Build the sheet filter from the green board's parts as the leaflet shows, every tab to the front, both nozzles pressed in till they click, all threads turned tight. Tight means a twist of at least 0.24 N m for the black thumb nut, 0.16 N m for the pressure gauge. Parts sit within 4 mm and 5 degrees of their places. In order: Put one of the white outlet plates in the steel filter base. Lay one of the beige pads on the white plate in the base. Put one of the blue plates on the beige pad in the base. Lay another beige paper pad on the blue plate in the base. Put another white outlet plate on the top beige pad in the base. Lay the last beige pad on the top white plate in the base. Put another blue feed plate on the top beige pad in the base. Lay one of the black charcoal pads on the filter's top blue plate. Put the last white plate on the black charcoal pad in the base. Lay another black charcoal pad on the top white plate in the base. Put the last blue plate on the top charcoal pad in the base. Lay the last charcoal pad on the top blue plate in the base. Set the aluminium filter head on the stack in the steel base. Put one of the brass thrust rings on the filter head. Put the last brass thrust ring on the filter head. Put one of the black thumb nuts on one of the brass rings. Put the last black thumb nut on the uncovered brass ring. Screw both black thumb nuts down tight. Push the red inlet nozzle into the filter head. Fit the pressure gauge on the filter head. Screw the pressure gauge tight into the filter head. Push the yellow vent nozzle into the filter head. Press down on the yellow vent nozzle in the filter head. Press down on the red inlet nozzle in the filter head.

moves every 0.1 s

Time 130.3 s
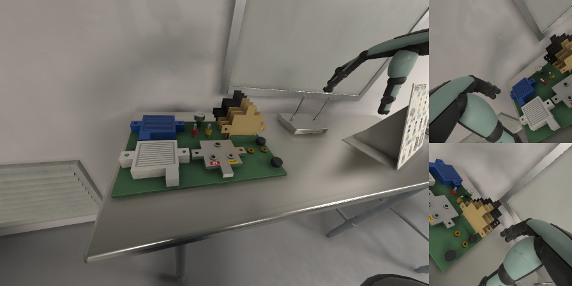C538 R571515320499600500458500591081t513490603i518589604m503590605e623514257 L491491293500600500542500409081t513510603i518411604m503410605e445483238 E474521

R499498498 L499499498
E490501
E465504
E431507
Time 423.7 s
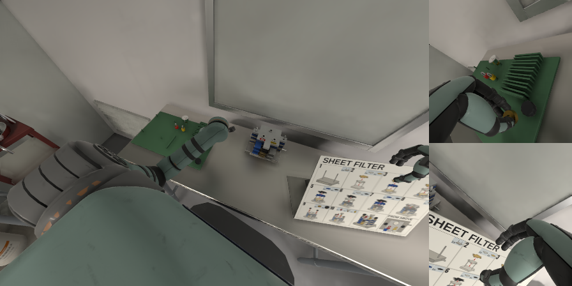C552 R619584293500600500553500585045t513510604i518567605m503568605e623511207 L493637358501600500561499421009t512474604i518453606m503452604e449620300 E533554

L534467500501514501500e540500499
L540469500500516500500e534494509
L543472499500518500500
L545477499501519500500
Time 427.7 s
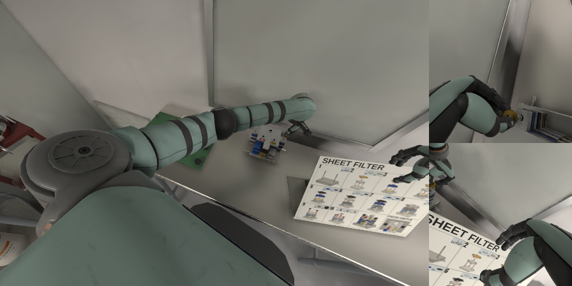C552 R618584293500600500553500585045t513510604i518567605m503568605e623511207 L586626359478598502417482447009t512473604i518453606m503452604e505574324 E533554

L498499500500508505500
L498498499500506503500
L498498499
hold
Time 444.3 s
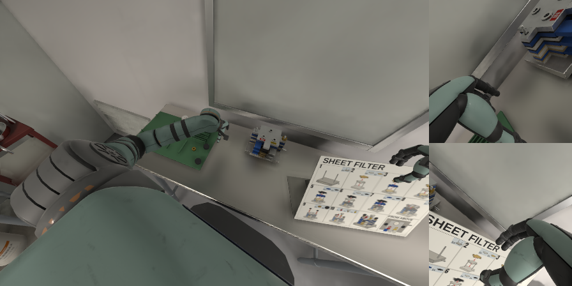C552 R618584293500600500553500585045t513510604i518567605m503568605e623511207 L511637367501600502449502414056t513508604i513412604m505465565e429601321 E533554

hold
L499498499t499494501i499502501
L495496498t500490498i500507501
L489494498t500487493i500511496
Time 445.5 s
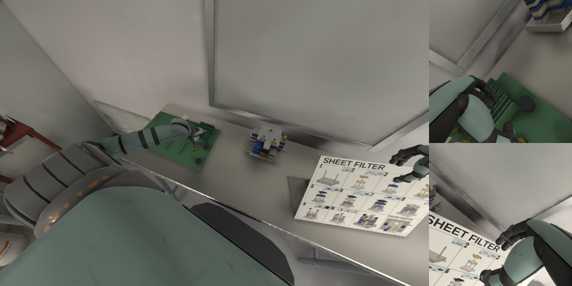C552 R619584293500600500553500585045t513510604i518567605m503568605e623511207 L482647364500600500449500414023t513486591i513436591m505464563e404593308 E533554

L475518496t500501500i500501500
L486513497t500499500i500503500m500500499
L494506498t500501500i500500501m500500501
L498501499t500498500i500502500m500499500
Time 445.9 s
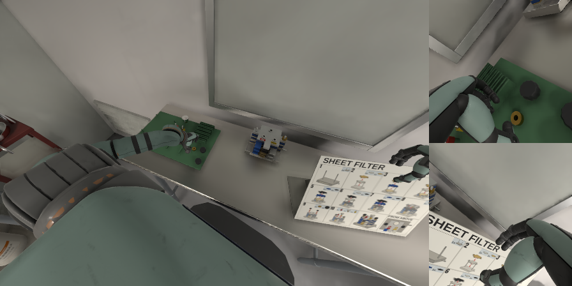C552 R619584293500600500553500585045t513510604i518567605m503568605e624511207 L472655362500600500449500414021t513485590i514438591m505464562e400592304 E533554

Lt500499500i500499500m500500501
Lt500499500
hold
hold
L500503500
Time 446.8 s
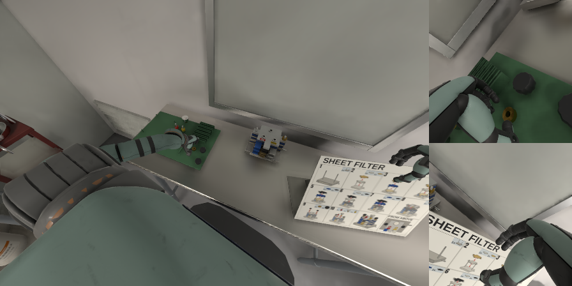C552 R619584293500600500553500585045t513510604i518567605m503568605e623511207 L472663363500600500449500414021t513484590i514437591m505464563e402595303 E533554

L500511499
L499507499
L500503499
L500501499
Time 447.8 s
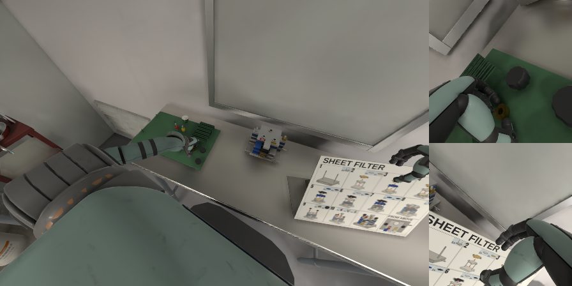C552 R619584293500600500553500585045t513510604i518567605m503568605e623511207 L472666363500600500449500414015t514480591i514441591m505464563e404598302 E533554

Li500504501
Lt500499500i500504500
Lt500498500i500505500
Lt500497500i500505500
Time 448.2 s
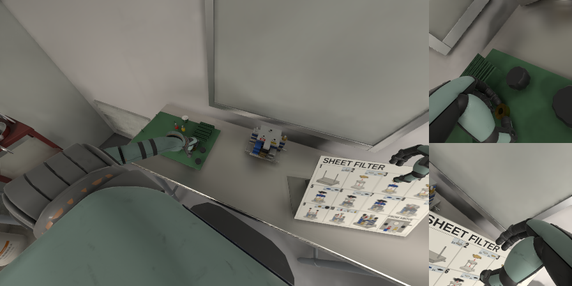C552 R619584293500600500553500585045t513510604i518567605m503568605e623511207 L472666364500600500449500414011t514478591i514445592m505464563e404598302 E533554

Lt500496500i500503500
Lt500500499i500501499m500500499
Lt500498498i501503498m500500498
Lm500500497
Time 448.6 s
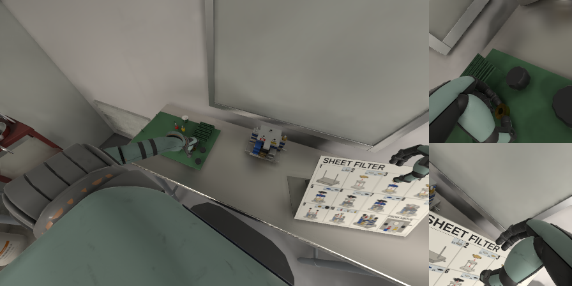C552 R619584293500600500553500585045t513510604i518567605m503568605e623511207 L472666364500600500449500414010t514477590i515446591m505464562e404598302 E533554

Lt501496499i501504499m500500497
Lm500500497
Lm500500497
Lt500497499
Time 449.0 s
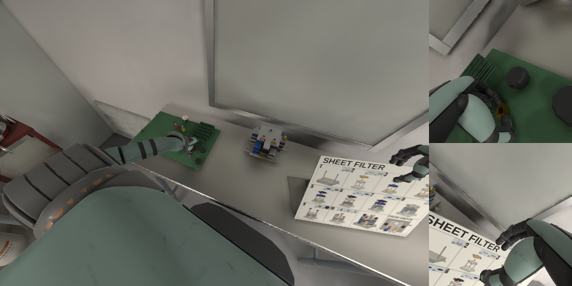C552 R619584293500600500553500585045t513510604i518567605m503568605e623511207 L472666364500600500449500414009t515476590i515446591m505464558e404598302 E533554

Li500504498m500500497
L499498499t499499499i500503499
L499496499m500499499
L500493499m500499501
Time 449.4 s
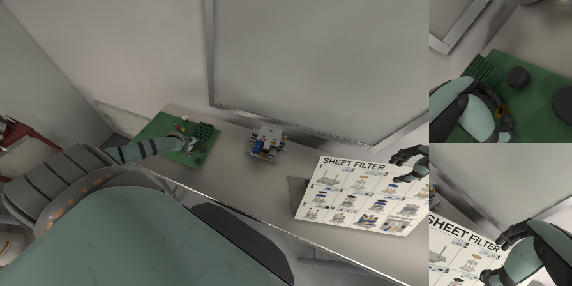C552 R619584293500600500553500585045t513510604i518567605m503568605e623511207 L472666363500600500449500414009t515476590i515446592m506464555e404597302 E533554

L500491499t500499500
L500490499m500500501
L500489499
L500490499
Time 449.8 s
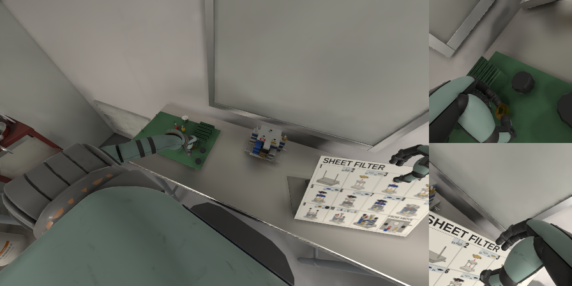C552 R619584293500600500553500585045t513510604i518567605m503568605e623511207 L472662364500600500450500414009t515476591i515446592m505463557e403596303 E533554

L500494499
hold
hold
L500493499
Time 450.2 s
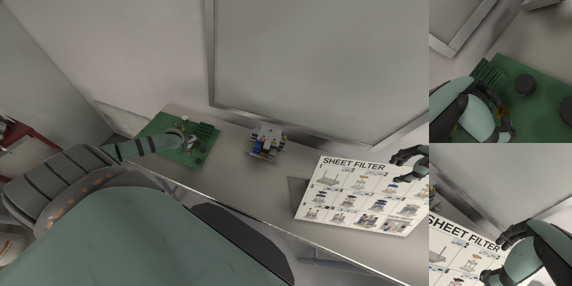C552 R619584293500600500553500585045t513510604i518567605m503568605e623511207 L472661364500600500449500414009t515476591i515446592m505463557e402595303 E533554

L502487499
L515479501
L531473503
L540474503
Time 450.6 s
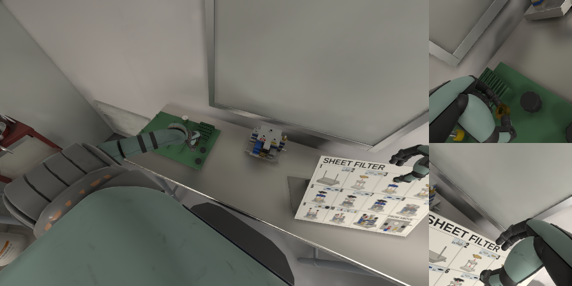C552 R619584293500600500553500585045t513510604i518567605m503568605e624511207 L479653364500600500450500414009t515476591i515446592m505463557e405595307 E533554

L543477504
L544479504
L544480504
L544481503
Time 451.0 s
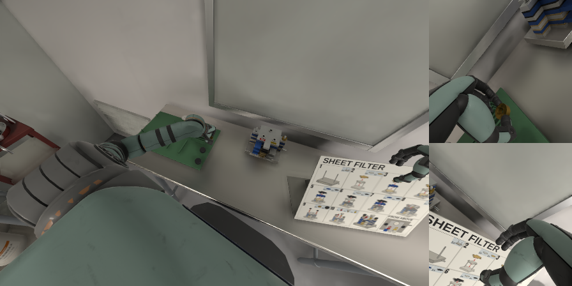C552 R619584293500600500553500585045t513510604i518567605m503568605e623511207 L498645366500600500450500414009t515476591i515446592m505463557e419600315 E533554

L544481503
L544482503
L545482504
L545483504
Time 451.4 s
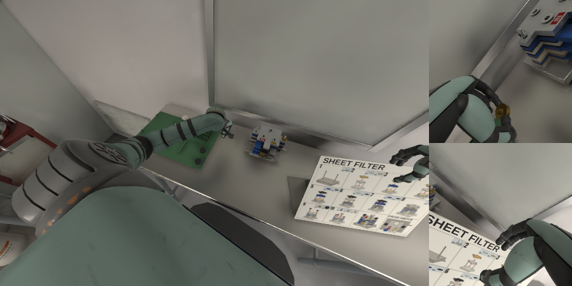C552 R618584293500600500553500585045t513510604i518567605m503568605e623510207 L518637369500600499450499414009t515476591i515446592m505463557e437603323 E533554

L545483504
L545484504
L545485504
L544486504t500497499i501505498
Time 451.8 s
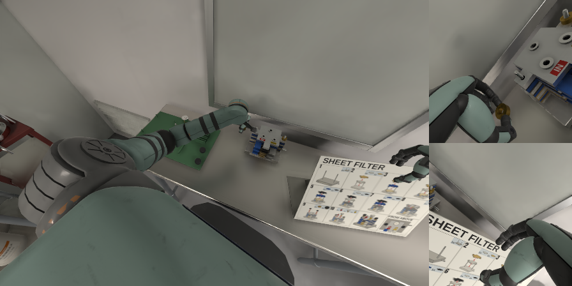C552 R618584293500600500553500585045t513510604i518567605m503568605e623510207 L538631371499600499450499414009t515476591i515446592m505463557e457601327 E533554

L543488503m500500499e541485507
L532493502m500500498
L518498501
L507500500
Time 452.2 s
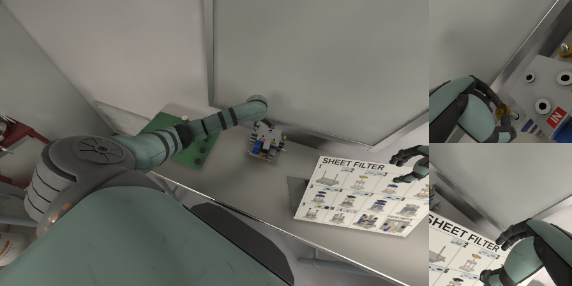C552 R618584293500600500553500585045t513510604i518567605m503568605e622511207 L553629372499600499449499414009t515476591i515447592m506463555e470596329 E533554

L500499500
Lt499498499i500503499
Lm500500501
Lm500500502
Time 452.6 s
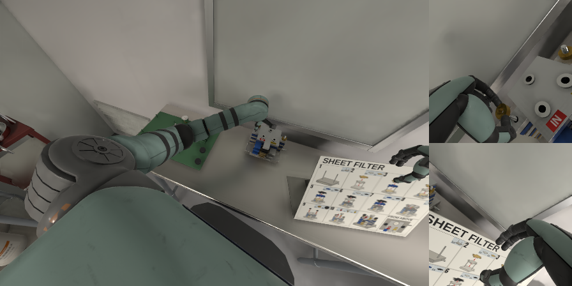C552 R618584293500600500553500585045t513510604i518567605m503568605e623511207 L554629372500600500449500414009t514476591i515447592m506463555e471596329 E533554

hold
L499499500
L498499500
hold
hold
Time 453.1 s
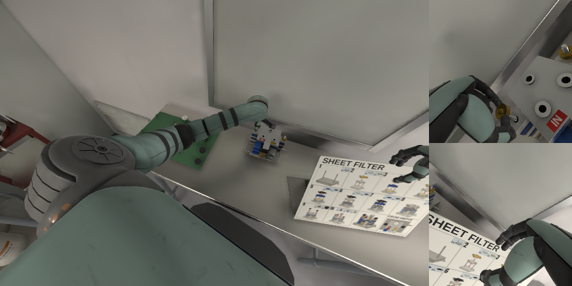C552 R618584293500600500553500585045t513510604i518567605m503568605e623511207 L553629372500600500449500414009t514476591i515447592m505463557e471596329 E533554

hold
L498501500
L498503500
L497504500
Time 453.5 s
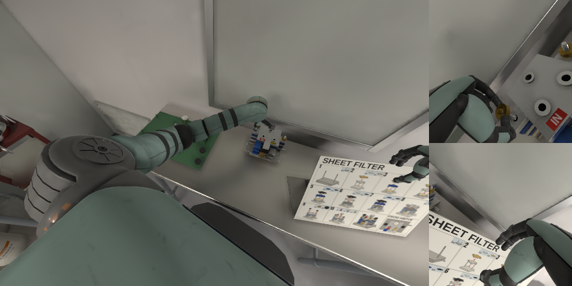C552 R618584293500600500553500585045t513510604i518567605m503568605e623511207 L553630373500600500449500414009t514476591i515447592m505463557e471596329 E533554

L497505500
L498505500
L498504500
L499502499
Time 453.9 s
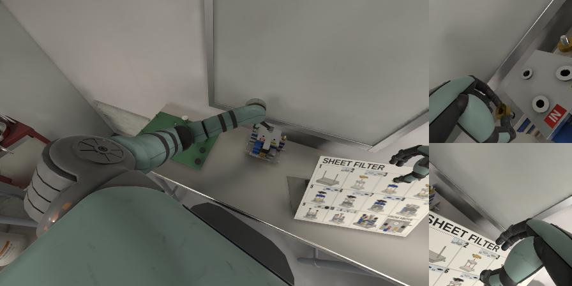C552 R618584293500600500553500585045t513510604i518567605m503568605e623511207 L553633373500600500450500414009t514476591i515447592m505463557e470597329 E533554

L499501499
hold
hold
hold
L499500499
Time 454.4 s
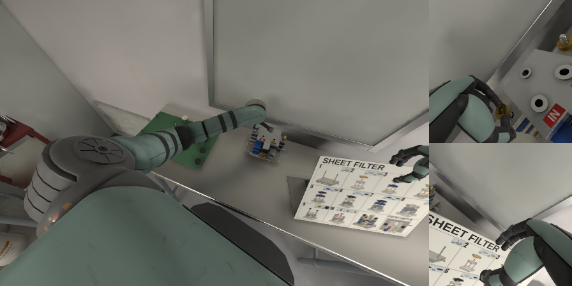C552 R618584293500600500553500585045t513510604i518567605m503568605e623511207 L553633373500600500449500414009t514476591i515447592m505463557e470597328 E533554

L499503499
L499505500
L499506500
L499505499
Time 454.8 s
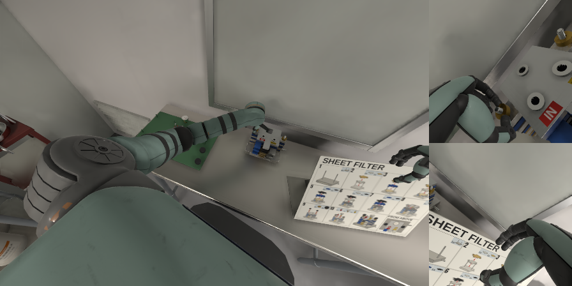C552 R618584293500600500553500585045t513510604i518567605m503568605e623511207 L553636373500600500449500414009t514476591i515447592m505463557e470598328 E533554

L498503499t500499500
Li500501500
Lt500501500i500499500
Lt500501500i500498500
Lt500502500i500498500
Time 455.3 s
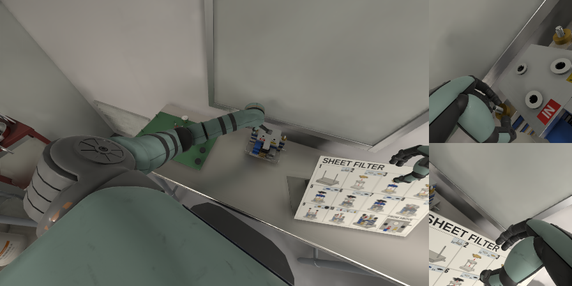C552 R618584293500600500553500585045t513510604i518567605m503568605e623511207 L553637373500600500449500414011t514478591i515445592m505463557e470598328 E533554

Lt500503500i500497500
L499499500t499506500i499493500m500500501
Lt499507501i498490500m500500503
Li499493500m500500504
Lt500502500i500498500m500500504
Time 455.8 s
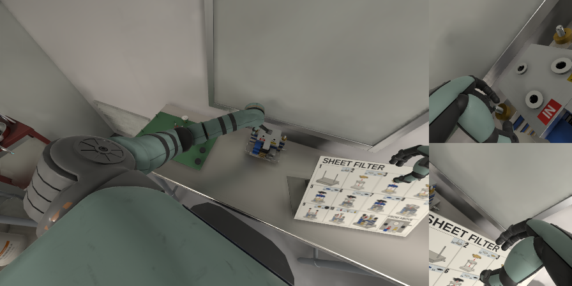C552 R618584293500600500553500585045t513510604i518567605m503568605e623511207 L553637373500600500449500414022t513485592i513437592m505463559e470598328 E533554

hold
Lt500499499m500500502
hold
hold
L499494500
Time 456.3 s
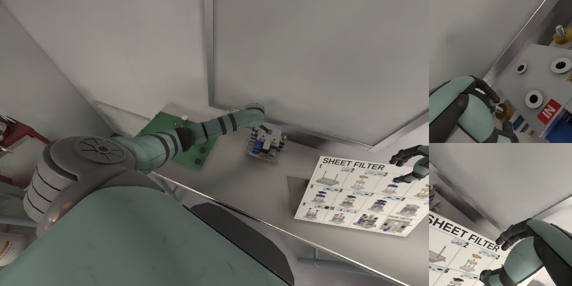C552 R618584293500600500553500585045t513510604i518567605m503568605e623511207 L553637373500600500449500414022t513484591i514437592m505463562e470598328 E533554

L499488500
L499482499
L499478499
L499477499
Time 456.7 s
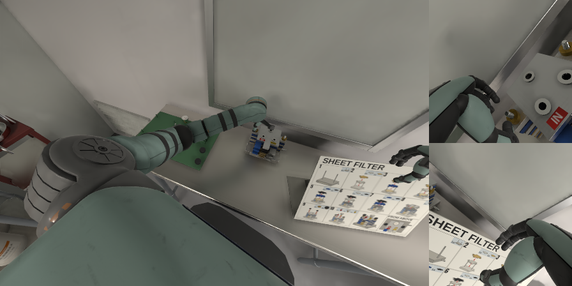C552 R618584293500600500553500585045t513510604i518567605m503568605e623511207 L553629373500600500449500414021t513484591i514437592m505463562e470597329 E533554

L498478499
L499483499
L499489500
L499494500
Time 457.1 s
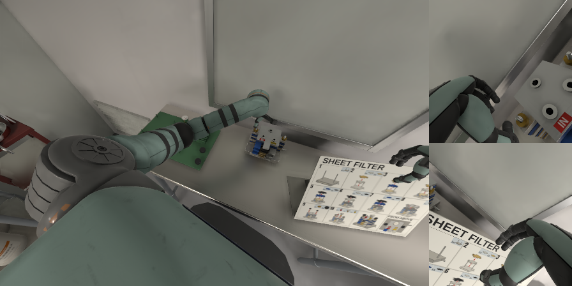C552 R618584293500600500553500585045t513510604i518567605m503568605e623511207 L553623373500600500449500414021t513484591i514437592m505463562e471595330 E533554

hold
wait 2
Lt501501503i500497504m500500503
Lt501508510i500489511m499499517
Lt501518513i502480512m498482535
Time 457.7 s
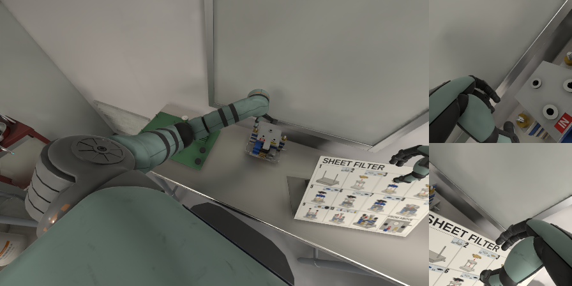C552 R618584293500600500553500585045t513510604i518567605m503568605e623511207 L553623373500600500449500414025t514486594i513433597m505464567e471595330 E533554

Lt500523509i503478507m498454538
Li504486503m499454526
Lt499509500m500465509
Lt499504500i502499500m500482500
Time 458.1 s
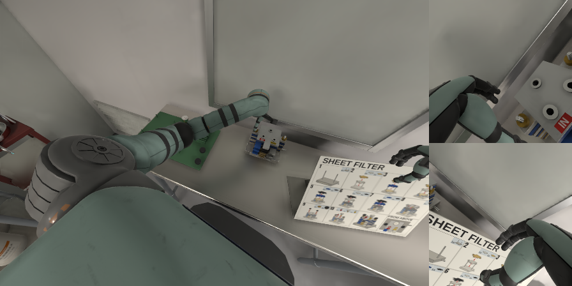C552 R618584293500600500553500585045t513510604i518567605m503568605e623511207 L553623373500600500449500414081t514508604i517411604m503419606e471595330 E533554

Lt499503500m500492499
hold
hold
hold
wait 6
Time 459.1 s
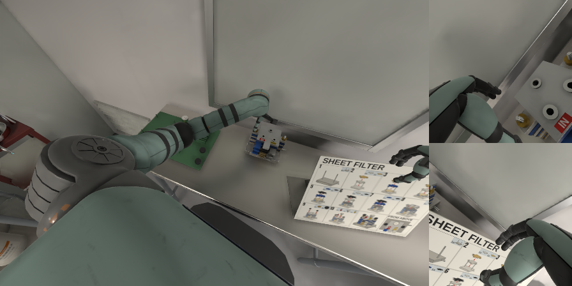C552 R618584293500600500553500585045t513510604i518567605m503568605e623511207 L553623373500600500449500414081t513511603i518413605m503411605e471595330 E533554

L493496498500502500500t500490501i500504500m500506500
L484495498500503500500t500485501i500510500m500511500
L470500497500504500500t500484501i500510500m500513500e469505502
L457508495500507500500t500487500i500507499m500512500
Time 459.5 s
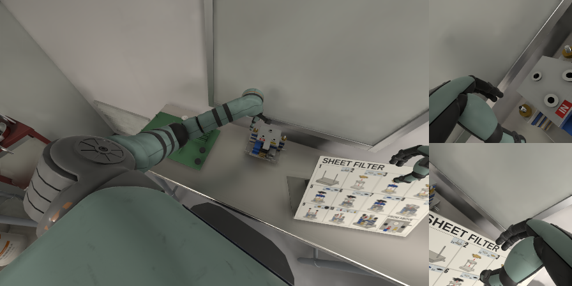C552 R618584293500600500553500585045t513510604i518567605m503568605e622511207 L546623372500600500446500416064t513498604i518423606m503420605e463596331 E533554

L452513494500508500500t500494500i500507499m500511500
L452515495500508500500t500496500i500504500m500505500
L453517495499507500500i500505500m500504500
L454518494499507500500t500496500i500501500m500501500
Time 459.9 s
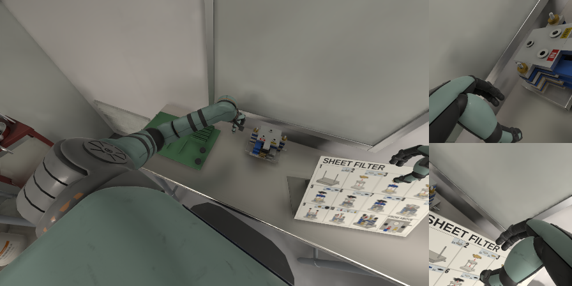C552 R618584293500600500553500585045t513510604i518567605m503568605e623511207 L526630370500600500436501423049t513491604i518429605m503429605e442599327 E533554

L455519494500508500500t500493500i500503500m500502500
L455520495500508501500t500499500i500501500m500501500
L455520495500507501500t500502500i500502500
L456521494499507500500
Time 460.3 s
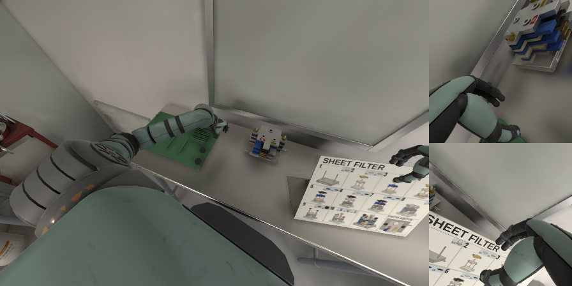C552 R618584293500600500553500585045t513510604i518567605m503568605e623511207 L506639368500600501428500431045t513488604i518431605m503431605e422598320 E533554

L457522495499507500500
L460522496500506500500
L471519496500504500500
L484513497500503500500
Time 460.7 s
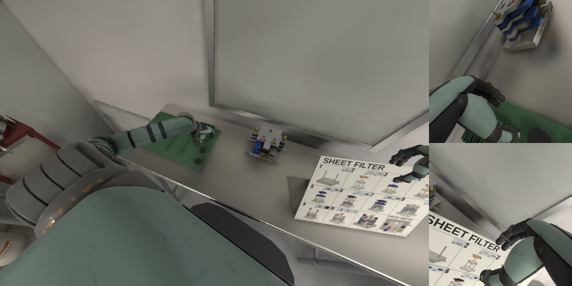C552 R619584293500600500553500585045t513510604i518567605m503568605e624511207 L490649366500600500422500438046t513490604i518432605m503431605e410594314 E533554

L493506498
hold
hold
hold
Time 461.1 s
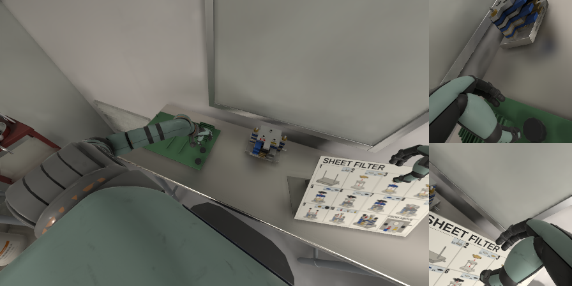C552 R619584293500600500553500585045t513510604i518567605m503568605e623511207 L488650365500600500421500439046t513490604i518432605m503431605e408594313 E533554

L500498499
hold
L500498499
L501498499
hold
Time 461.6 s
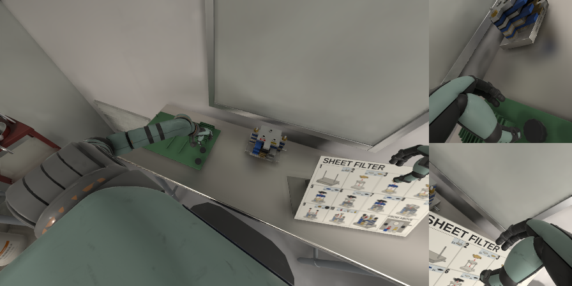C552 R619584293500600500553500585045t513510604i518567605m503568605e623511207 L489650366500600500421500439046t513490604i518432605m503431605e409594313 E533554

hold
hold
L499492498500499500500
L497487495500496500500
L493491489500488500500
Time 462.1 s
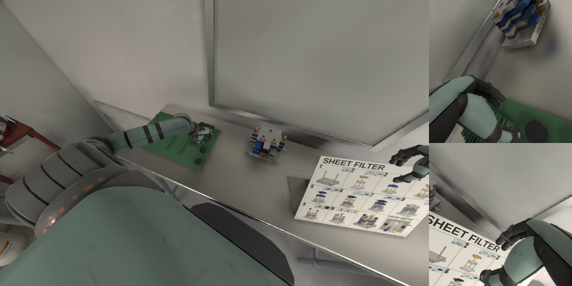C552 R619584293500600500553500585045t513510604i518567605m503568605e623511207 L488648365500600500423500436046t513490604i518432605m503431605e408593312 E533554

L491497484500482500500
L493504486500485500500
L496509492500492500500
L498507497500497500500
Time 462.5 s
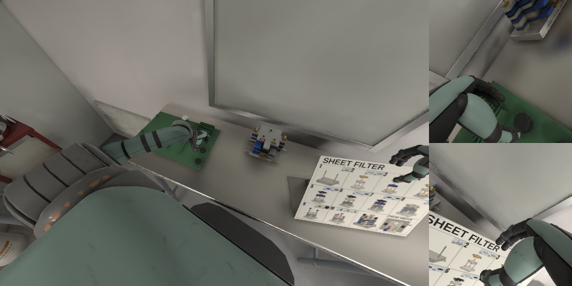C552 R619584293500600500553500585045t513510604i518567605m503568605e623511207 L485649360500600500437500422046t513490604i518432605m503431605e407598306 E533554

hold
hold
hold
L500505498
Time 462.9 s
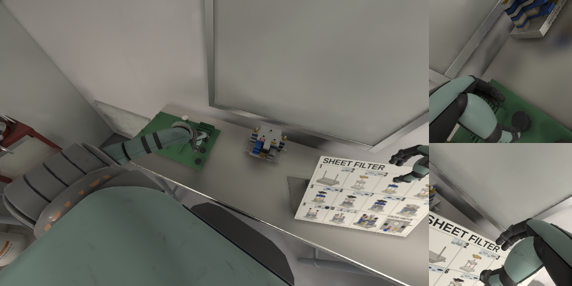C552 R619584293500600500553500585045t513510604i518567605m503568605e623511207 L485650360500600500438500422046t513490604i518432605m503431605e407599305 E533554

L500512497
L499517498501499500500
L499519498
L500514499
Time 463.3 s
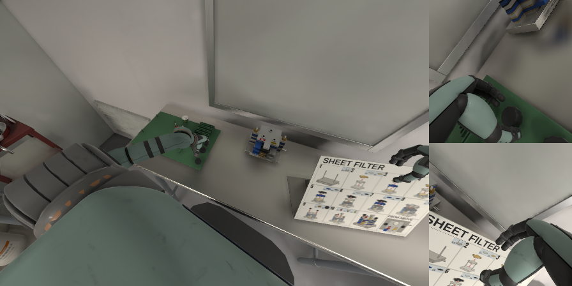C552 R619584293500600500553500585045t513510604i518567605m503568605e623511207 L485658359500600500438500421046t513490604i518432605m503431605e409602303 E533554

L500508499
hold
hold
hold
Lt500495500i500505500m500505500
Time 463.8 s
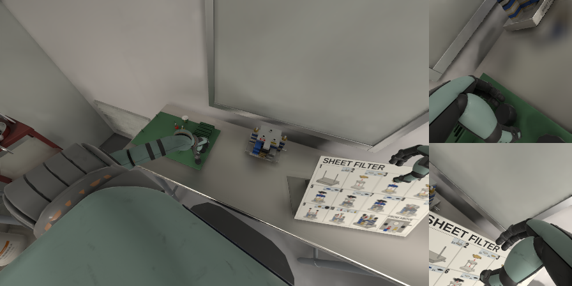C552 R619584293500600500553500585045t513510604i518567605m503568605e623511207 L485660359500600500438500421046t513490604i518432605m503431605e409603302 E533554

hold
Li500505500m500505500
Lt500496500i500505500m500505500
Lt500496500i500505500m500505500
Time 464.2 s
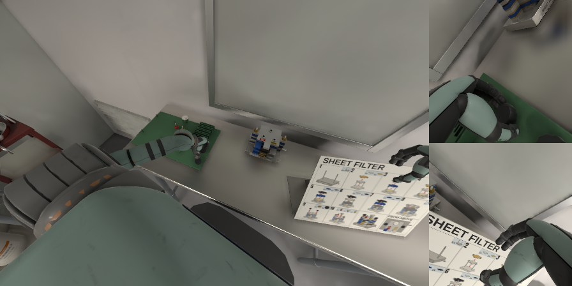C552 R619584293500600500553500585045t513510604i518567605m503568605e623511207 L485660359500600501438500421036t513485604i518437605m503437605e409603302 E533554

Li500505500m500505500
Lt499496500i500506500m500505500
Lt499496500i500506500m500505500
Lt500498500i500502500m500501500
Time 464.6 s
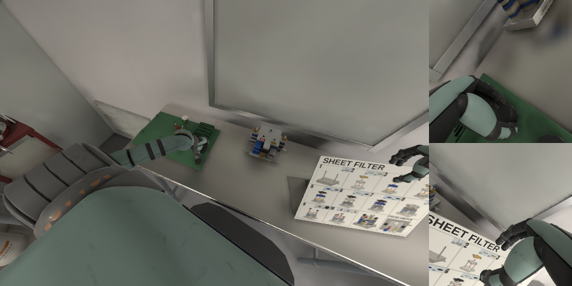C552 R619584293500600500553500585045t513510604i518567605m503568605e623511207 L485660359500600501438501421028t513483605i518443606m503442606e409603302 E533554

Lt501491498i500505498m500502499
Lt502485496i499508497m500503498
Lt502483496i499510497m500505498
Lt501483496i499511497m500507498
